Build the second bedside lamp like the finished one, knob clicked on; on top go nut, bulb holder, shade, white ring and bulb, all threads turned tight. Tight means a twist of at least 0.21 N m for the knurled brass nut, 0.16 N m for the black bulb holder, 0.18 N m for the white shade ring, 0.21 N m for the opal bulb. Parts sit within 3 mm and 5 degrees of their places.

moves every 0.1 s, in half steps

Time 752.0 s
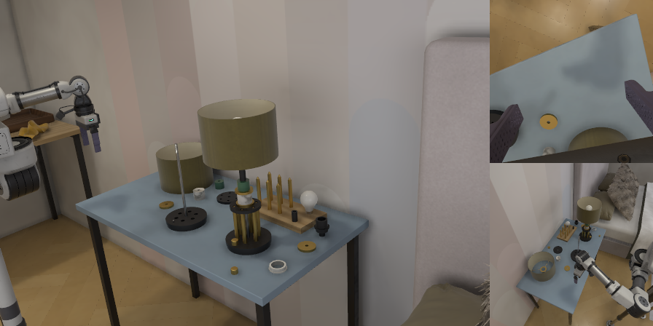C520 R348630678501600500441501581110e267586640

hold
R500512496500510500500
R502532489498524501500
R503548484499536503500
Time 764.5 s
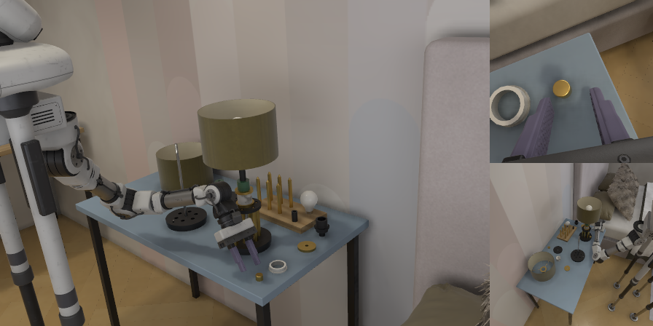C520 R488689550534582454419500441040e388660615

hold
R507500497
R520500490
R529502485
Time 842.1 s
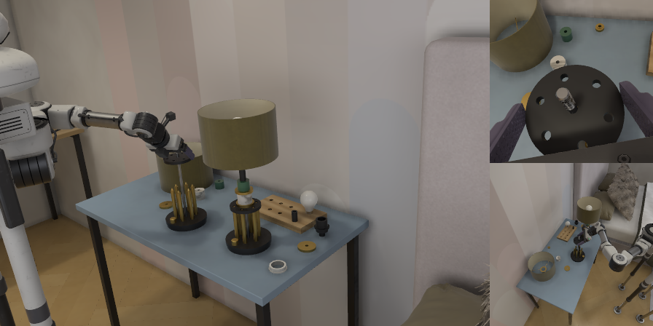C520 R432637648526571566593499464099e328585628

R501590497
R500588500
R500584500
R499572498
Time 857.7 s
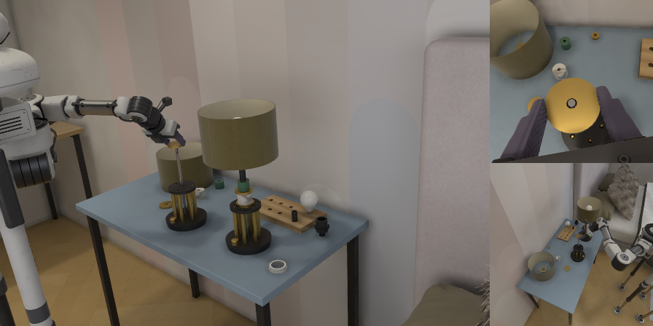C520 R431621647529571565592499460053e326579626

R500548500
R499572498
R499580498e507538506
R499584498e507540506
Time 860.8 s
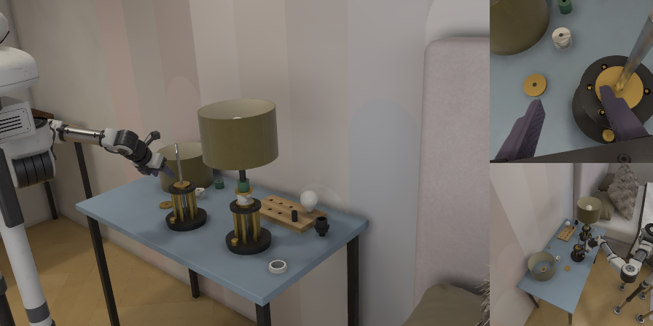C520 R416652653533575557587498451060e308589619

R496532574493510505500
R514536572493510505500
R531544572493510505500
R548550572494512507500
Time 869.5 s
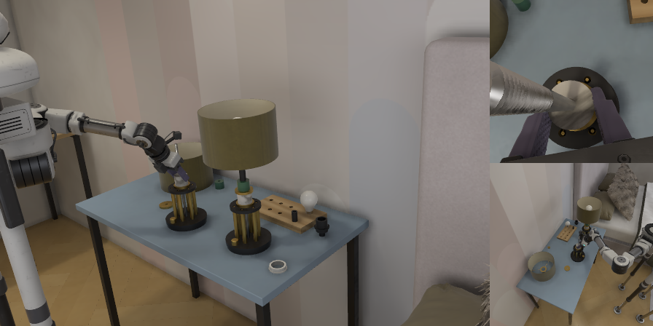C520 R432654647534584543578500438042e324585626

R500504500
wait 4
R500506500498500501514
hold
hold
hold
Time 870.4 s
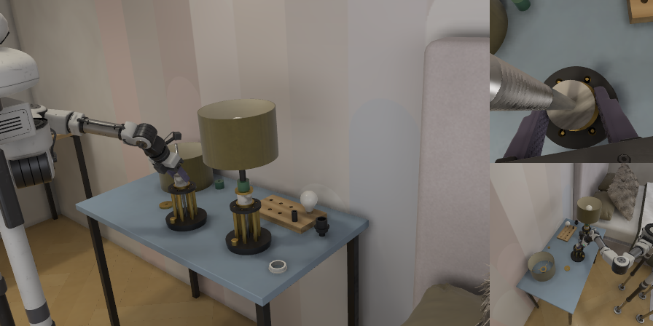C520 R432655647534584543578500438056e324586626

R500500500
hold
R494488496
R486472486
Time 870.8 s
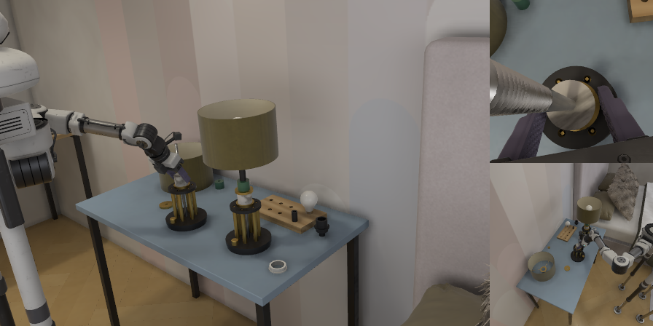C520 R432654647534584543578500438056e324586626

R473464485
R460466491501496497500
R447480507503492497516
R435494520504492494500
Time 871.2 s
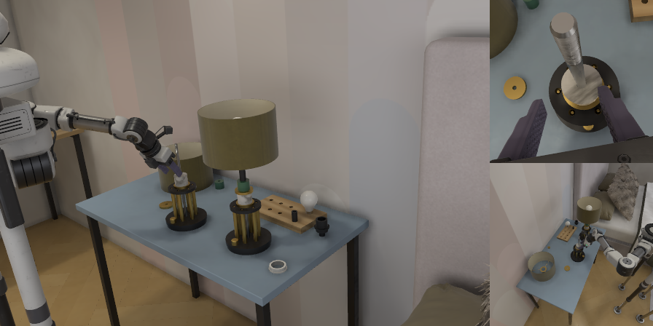C520 R424648645534583544580500440056e316582622

R430510535506490493500
R433524544507490495500
R450538553507490495500
R464552563507488495500
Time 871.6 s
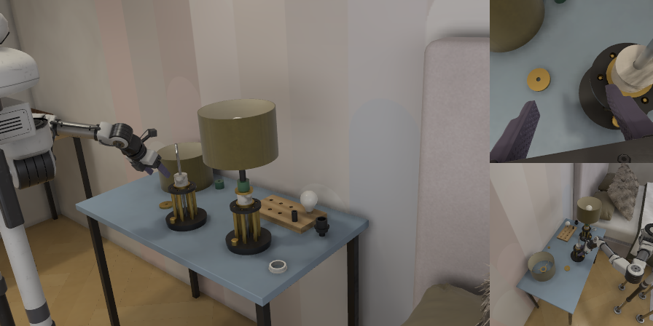C520 R411652654534580550584499445072e304586616

R477566571509486495500
R490578574509486495500
R497586576511486494500
R499588575511486494500
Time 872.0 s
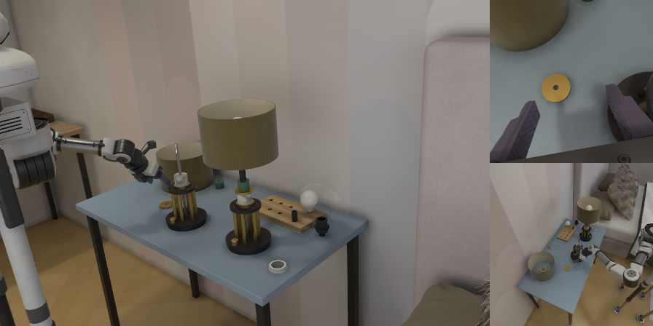C520 R408667669532575558588499453072e304599617

R499590571511488496500
R500592568507490497500
R500584558506494498500
R499566543
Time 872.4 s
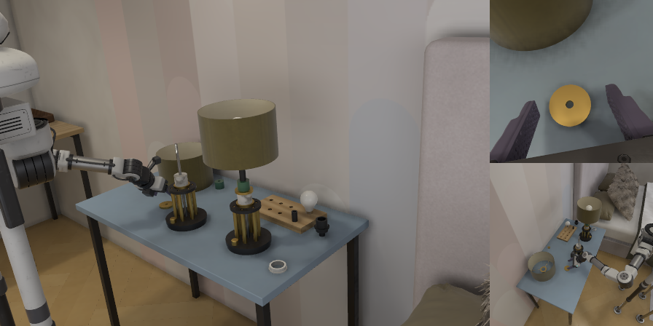C520 R408685682529571564592499460072e310614618

R499542526
hold
hold
hold
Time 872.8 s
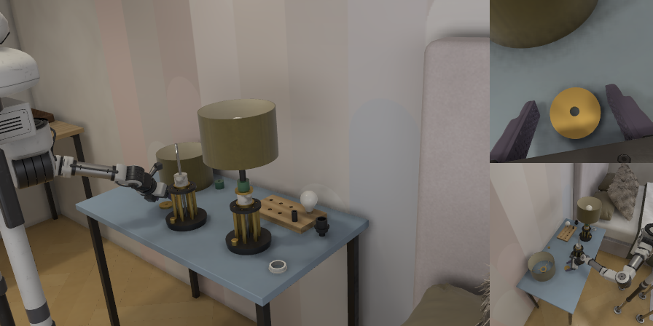C520 R408691686529571564592499460072e311617618

hold
R500510500501500502500
R500522500503500501500
R500526500
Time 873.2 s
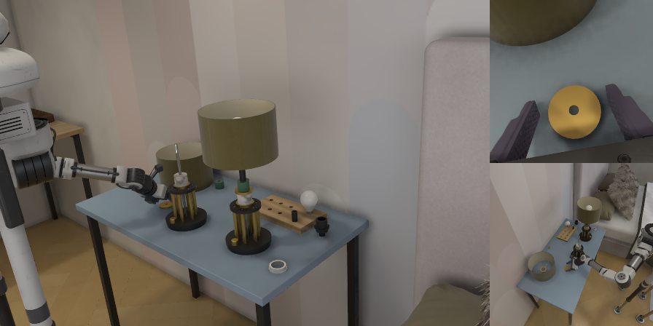C520 R408693686529570565592500460072e312618618

R500520500
R500510500
hold
hold
R500500500500500500460
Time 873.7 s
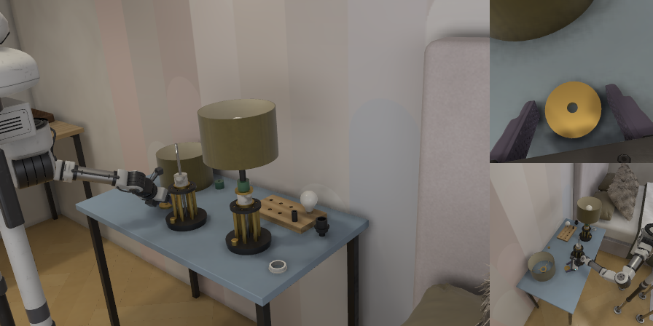C520 R408695686529570565592500460072e312620617

R500500500500500500460
R500500500500500500460
R500500500500500500460
R500500500500500500490
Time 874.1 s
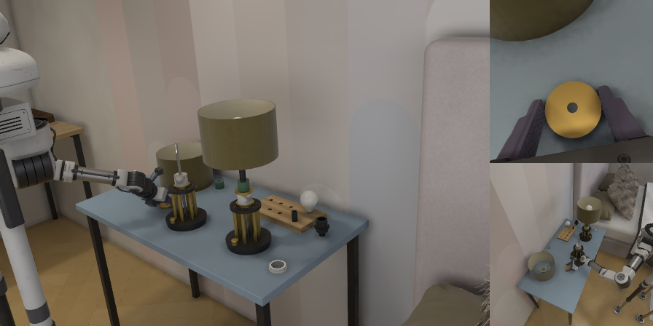C520 R408695686529570565592500460057e312620617

R500500500500500500490
R500500500500500500490
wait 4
R500480494
R500456483
R504430464
R506414447
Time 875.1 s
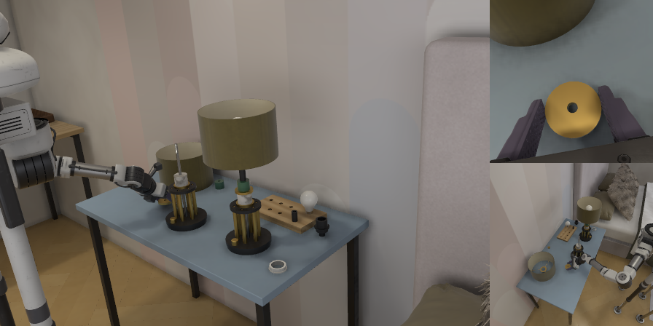C520 R408688682529570565592500460057e310616617

R508406435
R509404433
R513404433
R516402434
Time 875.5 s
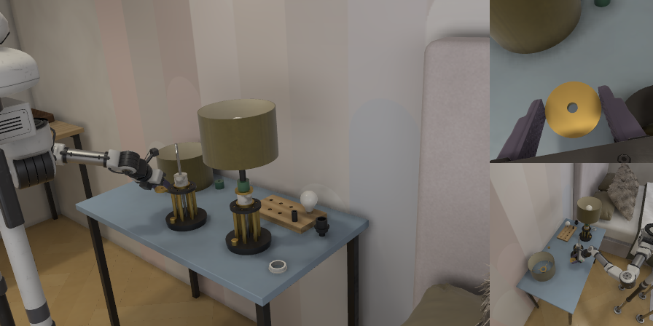C520 R410669669529570565592500460057e306606617

R519402437
R522402438e514452510
R524400440e518454513
R527400441499500503500
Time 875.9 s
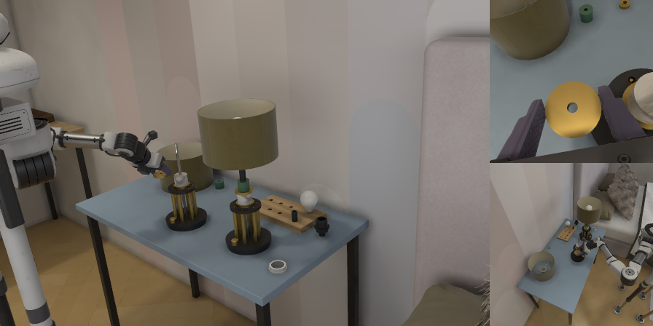C520 R414649656529570565592500460057e307595619

R530400444
R533400445
R534400449
R534404453
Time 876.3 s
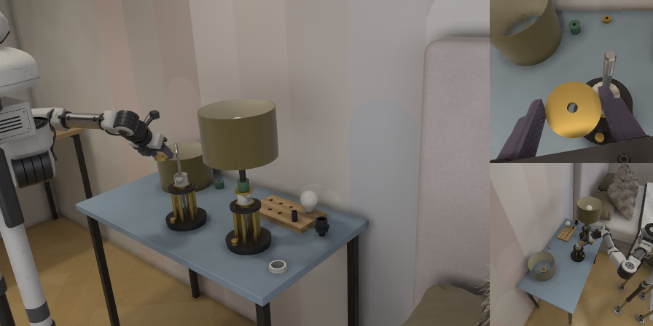C520 R420629645528571565591501460057e314584622

R528420462
R524442472
R514470486
hold
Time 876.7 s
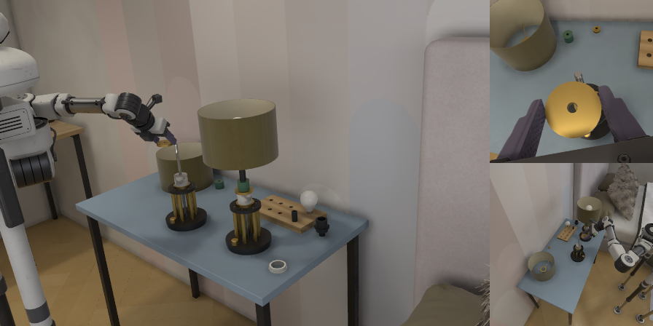C520 R425616639528571565591501460057e321577624

R500498500
hold
hold
R514502520
R530506540501500497500
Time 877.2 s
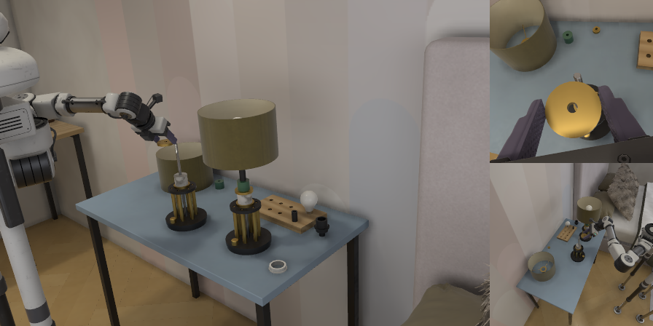C520 R426616640528571565591501460057e322577624

R535510549
R530512540
R517516523
R507520508
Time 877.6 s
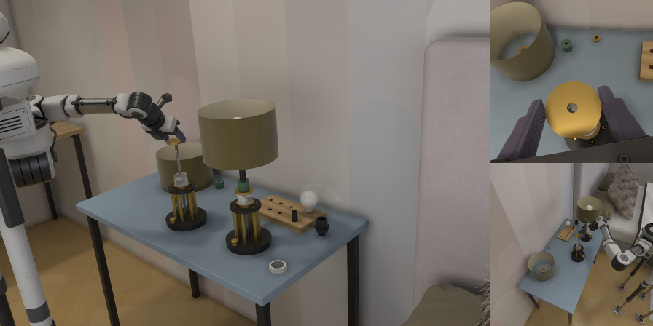C520 R431619648529571565591500460057e326580626

R502514499
hold
R499500498
hold
hold
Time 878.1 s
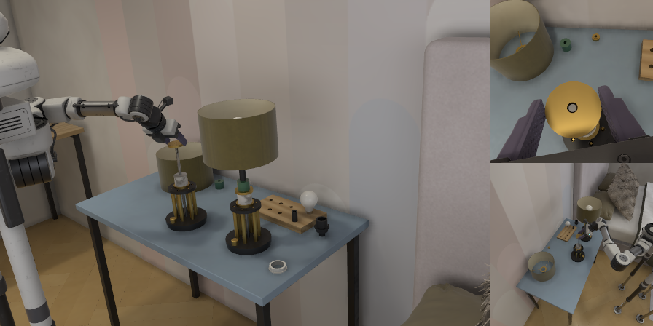C520 R432621648529570565591500460057e326581626

R500522500
R500544500
R500566500
R500574500e501530504
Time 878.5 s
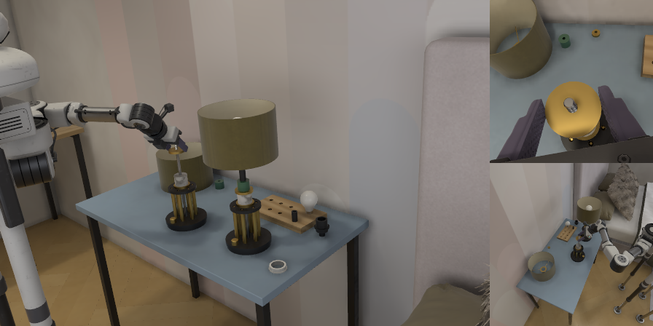C520 R432629648529570565591500460057e326585627

R499578498
R499574498
R499560498
R500546500
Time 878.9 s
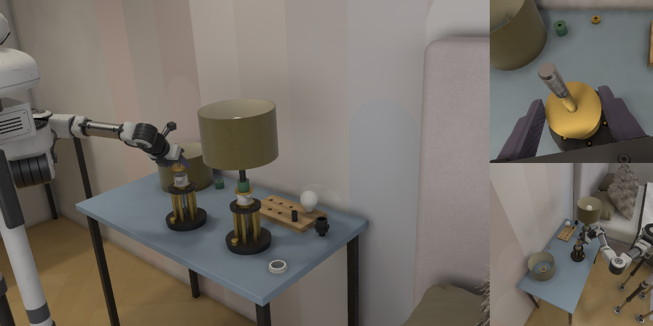C520 R432644648529570565592500460057e327592628

R500532500
R499526498
R499514498
hold
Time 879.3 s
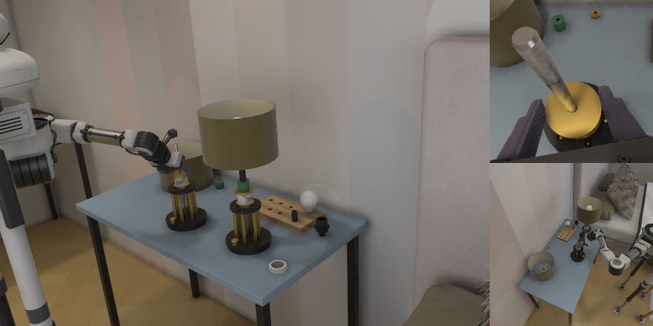C520 R432649648529570565592500460057e327595628

hold
R500506500498500501511
hold
hold
hold
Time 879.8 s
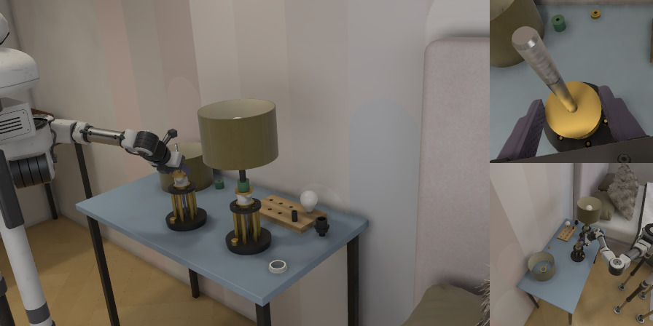C520 R432649648529570565591500460064e327595628

hold
R500500500
R499498498
R493484488500496500500
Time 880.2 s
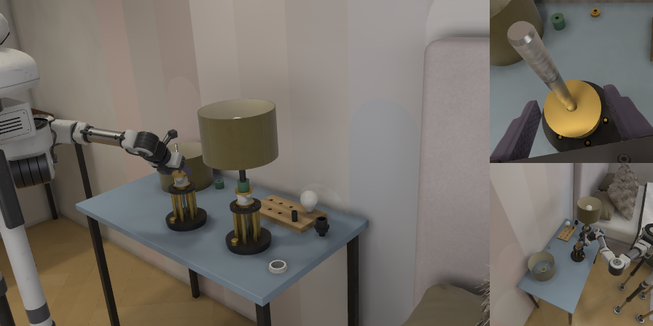C520 R432649648528571565592500460068e327595628

R486464475500490500500
R486444473500480500500
R490434480502472499488
R500422496502466499500
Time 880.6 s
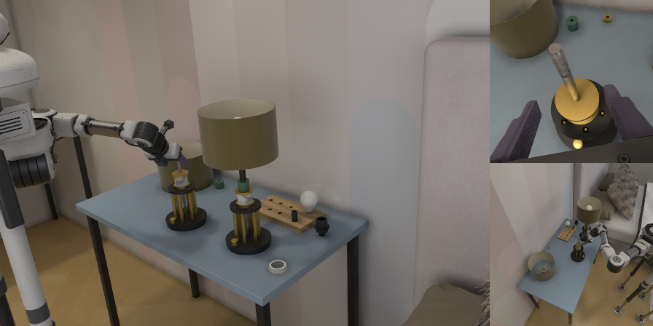C520 R429638643519570569597500474068e331591629

R507414508502464499500
R509420514501466497500e553446506
R507434512502472499500e542432499
R504458509502484499500e526444495
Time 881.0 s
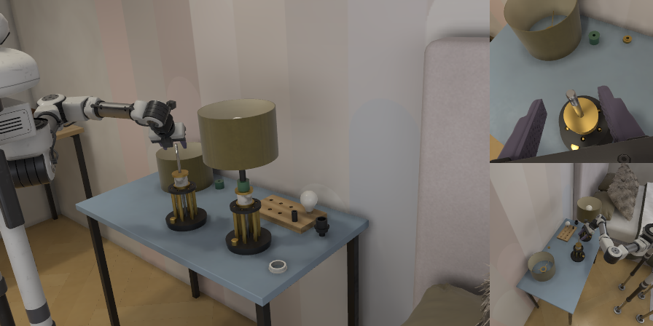C520 R431623645504570572600499495056e341581630

hold
R499498503500498500500
R500502500
hold
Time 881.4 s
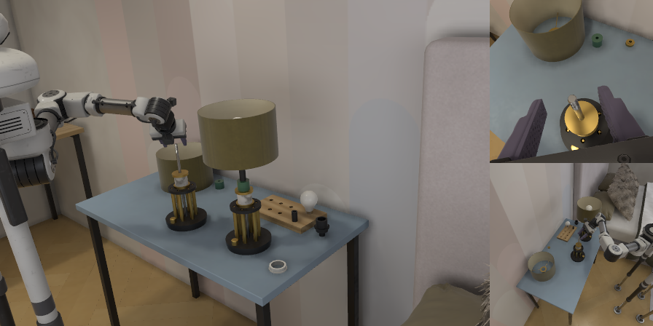C520 R431622645503570572600499497056e343577630

B502501500
B508506500
B517514500
B527523500
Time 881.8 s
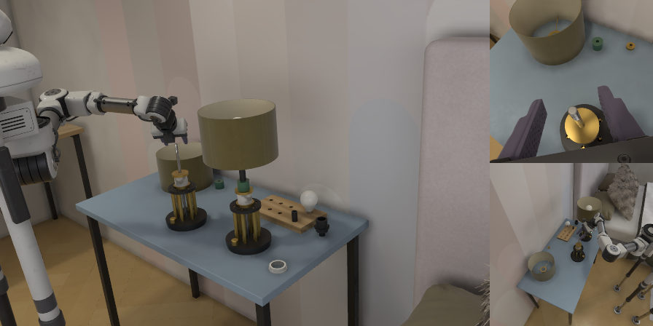C520 R431621650503569572600499497056e343578633

B536530499
B543535499
B548539499
B550541500
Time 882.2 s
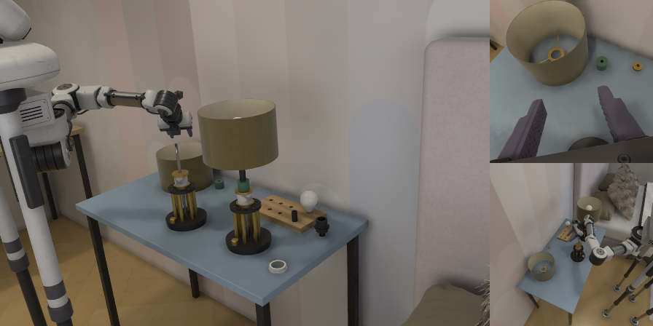C520 R434622673503569572600499496056e345578654

B549541500
B546538499
B541534499
B535528499
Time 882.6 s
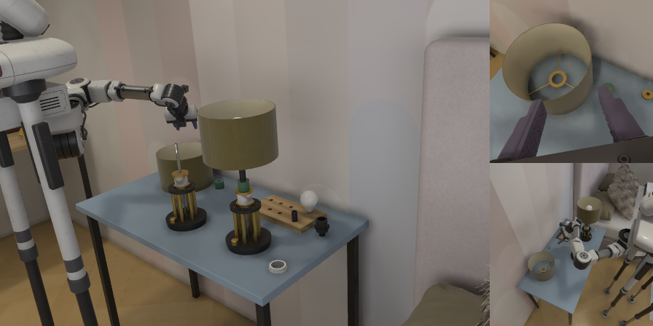C520 R436622697503570572600499496056e347578679

B526521500
B516513500
hold
hold
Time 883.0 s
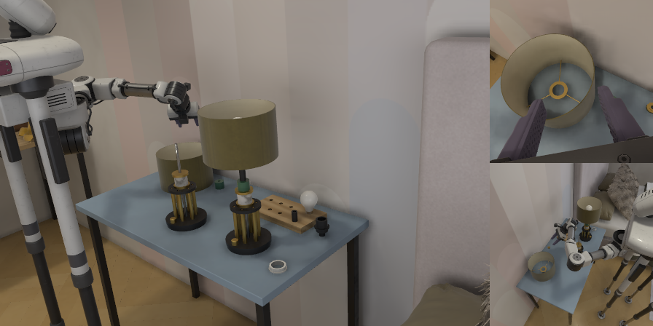C520 R437622704504570572600499496056e348578689

hold
hold
hold
hold
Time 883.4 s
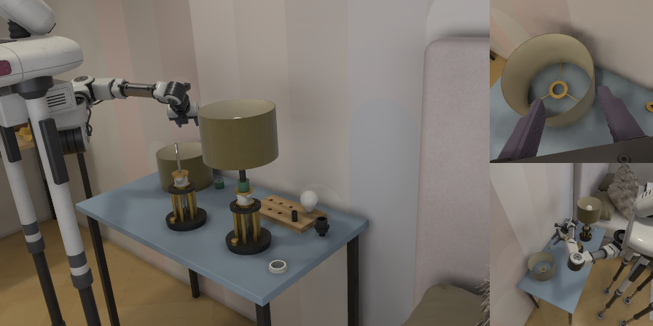C520 R437622704504570572600499496056e348578688

hold
R510522509500490500500e523484500
R519544521498480501500e548484501
R529564532498472501500e568500504
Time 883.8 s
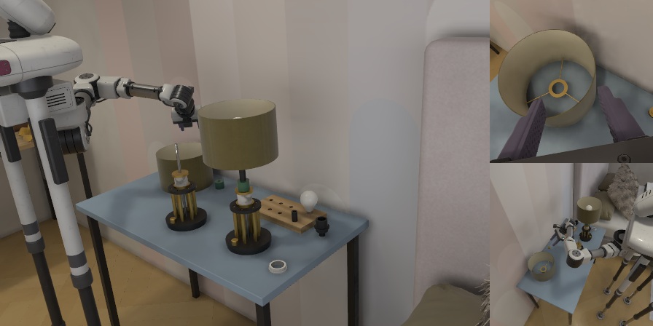C520 R439627706497570571600499505056e353576688

R534574539498466501500e581510504
R534578545500464500500e584522502
R533576547499462498500e584540501
R533578543499462498500e577554499
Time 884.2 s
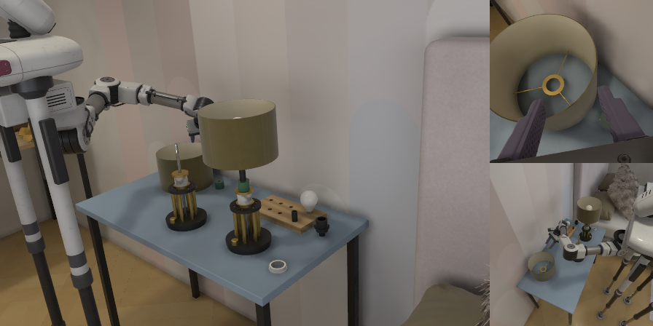C520 R446643715479571567595499531056e369580689

R535582536497464499500
R537584524500464500500
R536588516500464500500
R535590508500464500500
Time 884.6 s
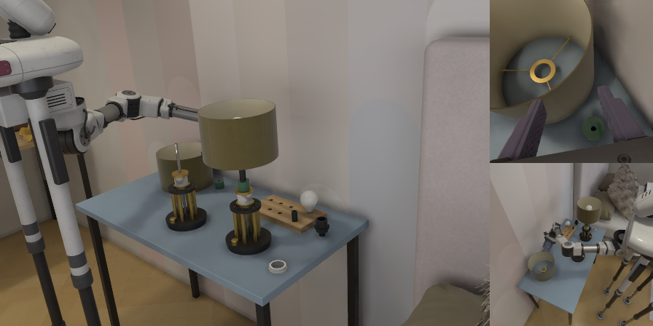C520 R453661720462571559584500554056e386594687

R529592504500464500500
R523594500500464500500e578566462
R516592498499464498500
R508576499501472497500
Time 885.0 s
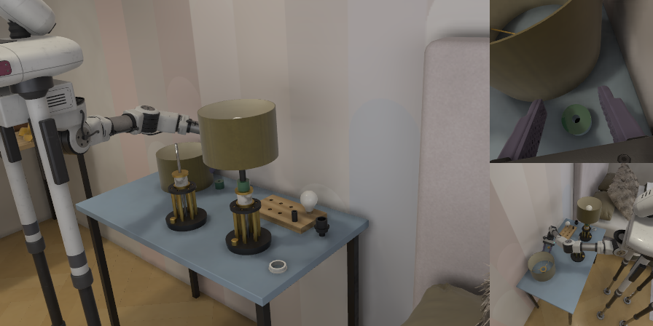C520 R457679720448571547567500574056e401607680

R501556497502480499500
R499530498500490500500
R501512497500496500500
hold
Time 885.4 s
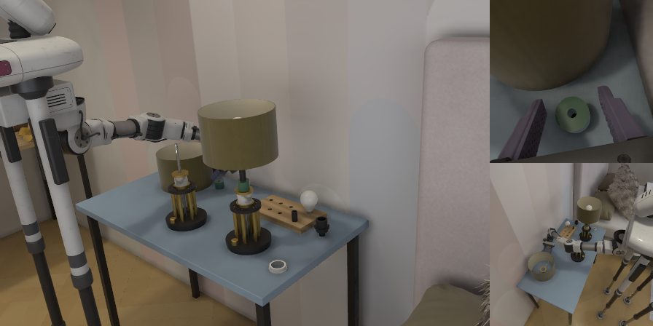C520 R457685720445571544562500578056e406613676

hold
hold
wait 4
R497518497
R495534493
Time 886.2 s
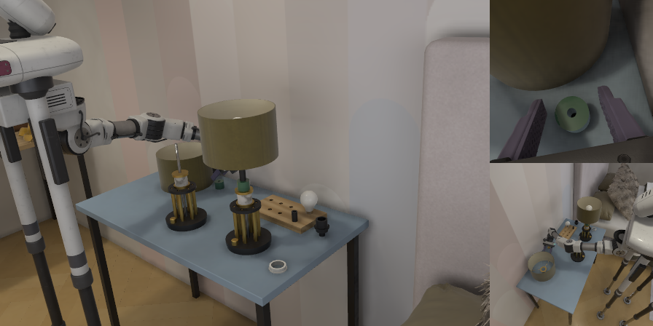C520 R457686720445571544562500578056e406614676

R497542493
R500532496
R500518500
hold
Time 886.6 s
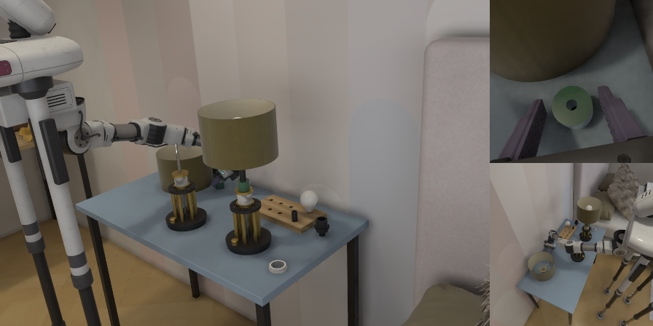C520 R456692719445571544562500578056e407618674

hold
R500500500500500500460
R500500500500500500460
R500500500500500500460
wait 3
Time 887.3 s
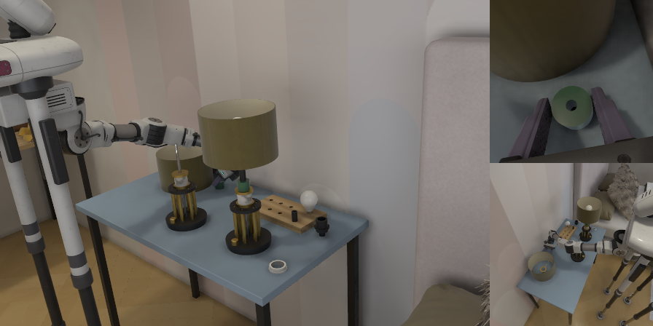C520 R456692719445571544562500578039e407618674

R500500500500500500460
R500500500500500500490
R500500500500500500490
R500500500500500500490
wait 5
R499480496499492496500
R496458489497484493500
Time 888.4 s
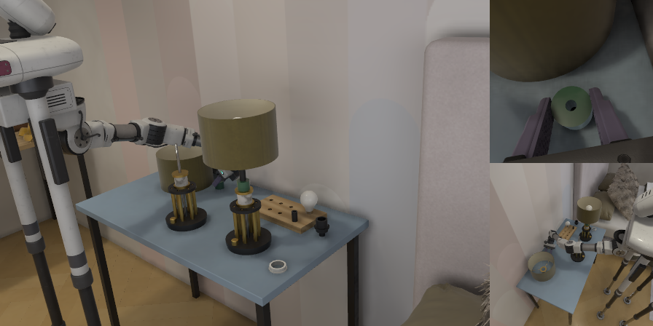C520 R456692718445571543561500579039e406617674

R488446479498474490500e475470520
R482448464498470488500e472470523
R475448452496464491500e472464523
R470450443496460495500e475456520
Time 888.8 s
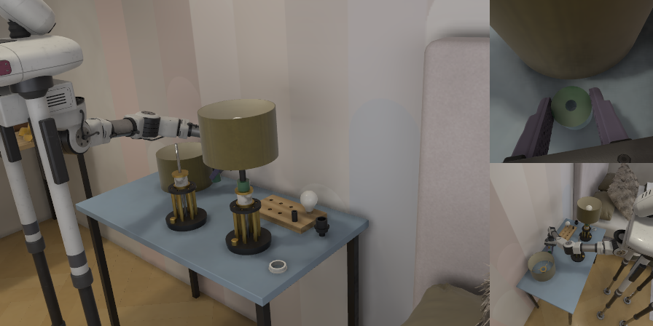C520 R453681712443576531544497590039e401611679

R465454436497458499500e483452517
R464456432496458500500e478450517
R465458430496458500500e482448515
R465460430494458502500e479446512
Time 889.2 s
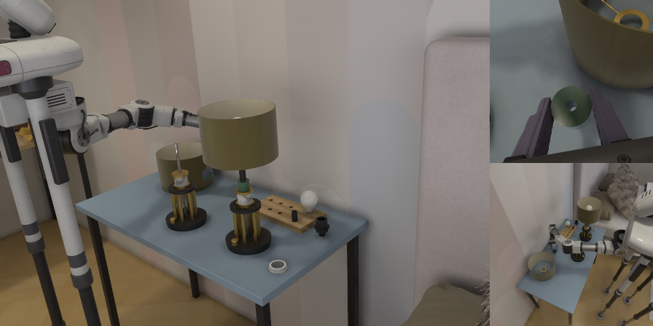C520 R447672699438577512518499598039e396601683

R466462427494458502500e479446512
R468460427496458500500
R471460428496458500500e475434507
R472460427494458502500e479422501
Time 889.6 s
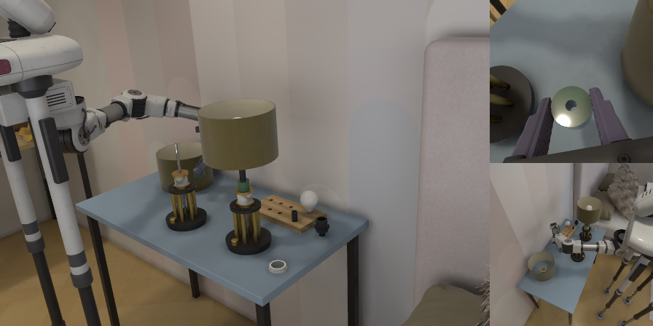C520 R440664684437577492490502599039e391591685

R477454427496458501500e478424500
R479452429496458501500e467450504
R486446435494458502500e465462505
R494442438494458502500
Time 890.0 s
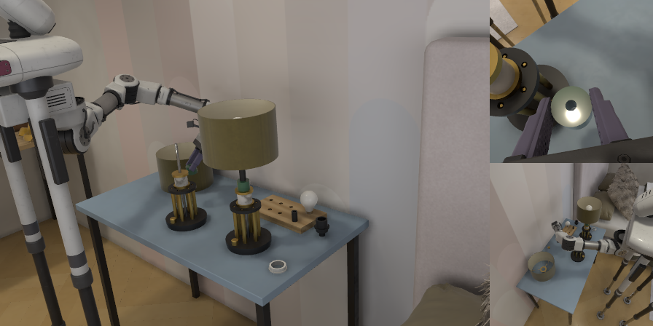C520 R436654670441576473462503592039e385578685

R506434447495458504500
R513428456498458505500
R520424467498458505500
R519422476498460505500
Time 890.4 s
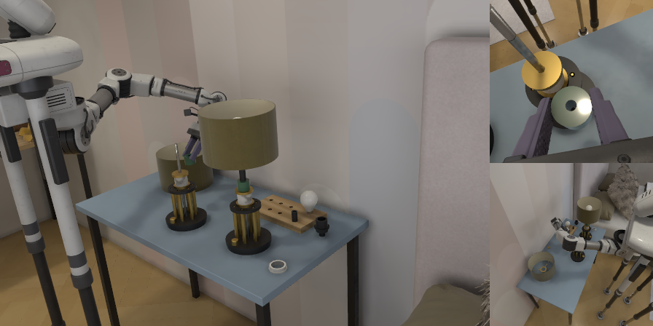C520 R438640661449574456437504578039e380573685

R514420480498460505500
R507420480498460505500
R500422478498458505500e452482503
R493426477498460505500e441500509
